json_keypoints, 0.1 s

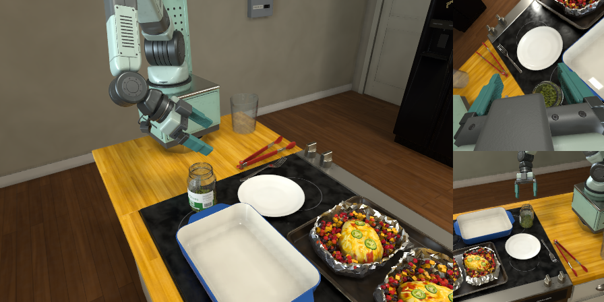R 401 -148 237, 31 70 -64, 78 -57 -24, 94. Camera 990 -536 611, -68 52 -52, 62 78 -2
{"arm": {"points": [363.5, -232.5, 313.7, 356.3, -115.9, 250.5, 445.6, -181.1, 222.8]}}

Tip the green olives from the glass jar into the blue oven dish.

{"arm": {"points": [361.0, -265.2, 280.6, 347.0, -145.2, 225.2, 445.0, -198.7, 202.0]}}
